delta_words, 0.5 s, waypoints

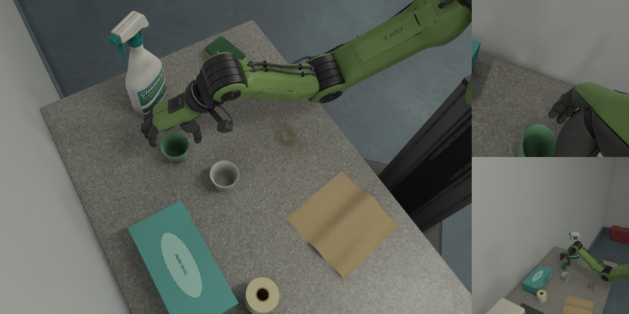R -103 772 420, 0 100 0, -100 0 -7, 80, tips 15 0 124, 21 94 126, 4 94 125, -12 95 122. Camera 853, 3 90 44, 100 -4 0

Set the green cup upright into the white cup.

R left 4 down 28 near 2 tipaway 0 close 15t500513500i500493500m500494500r500497500
